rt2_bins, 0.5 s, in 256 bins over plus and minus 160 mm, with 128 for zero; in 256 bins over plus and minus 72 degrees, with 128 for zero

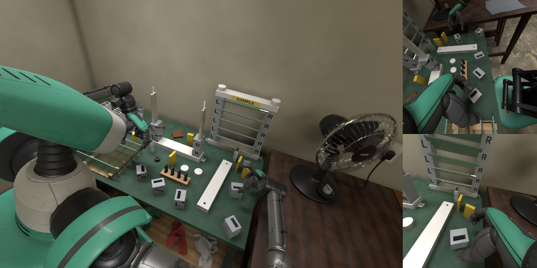R 591 -289 87, -4 43 -90, 100 8 -1, 70, tips 15 4 125, 23 89 126, 7 89 126, -10 40 66, -21 39 59. L 361 133 181, -45 4 -89, -56 76 32, 55, tips 15 -12 124, 23 -81 125, 7 -82 126, -10 -41 66, -21 -39 59. Base. Camera 54 -410 721, 65 45 -62, 63 -77 10

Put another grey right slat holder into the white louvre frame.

0 118 128 131 130 128 92 70 128 128 128 128 128 128 128 128 128 128 128 128 128 128 128 128 128 128 128 128 128 109 128 128 128 128 128 128 128 128 128 128 128 128 128 128 128 128 128 128
